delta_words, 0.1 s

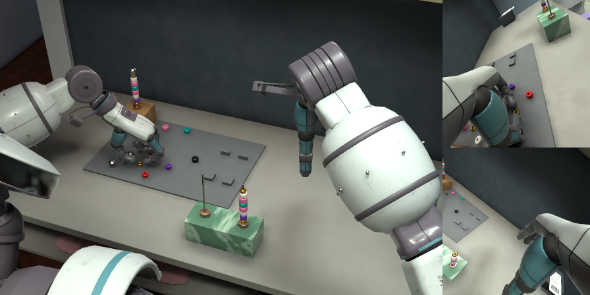R 151 765 991, 0 100 0, 26 0 96, 119, tips 21 -14 152, 30 130 154, 6 130 155. L -233 1059 1306, 2 100 0, -100 2 9, 6, tips 24 -39 133, 26 -77 136, 9 -54 93. Base. Camera 1071, -2 61 79, 100 3 0

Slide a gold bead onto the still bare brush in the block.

R right 0t500500500i500500500 L down 7 close 1t500500500i500501500m500500500
